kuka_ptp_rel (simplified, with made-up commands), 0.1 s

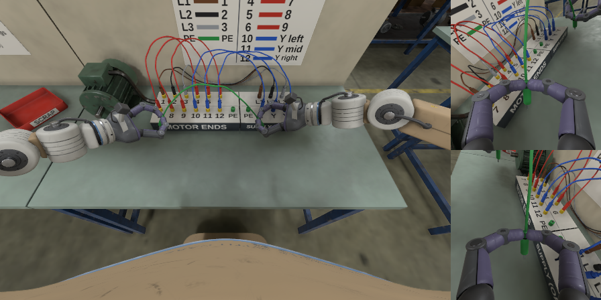R joints 64 48 -80 101 -26 5 142, 470 -94 148, 34 81 -48, 94 -28 19, 1, tips 0 -10 129, 0 7 130. L joints 74 66 -107 121 8 -12 142, 457 177 173, 65 -67 -36, -76 -58 -29, 0, tips 0 10 129, 0 -7 130. Torso joints 509. Base. Head 0 57. Camera 90 1 564, 54 0 -84, 0 -100 0

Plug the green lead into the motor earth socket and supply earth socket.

R: PTP_REL {A1 -2.09, A2 -2.62, A3 1.27, A4 -2.48, A5 4.74, A6 -0.66, A7 0.94}
R: GRIP(0.0)
L: PTP_REL {A1 -1.52, A2 -2.97, A3 1.33, A4 0.35, A5 4.29, A6 -4.73, A7 1.22}
L: GRIP(0.0)
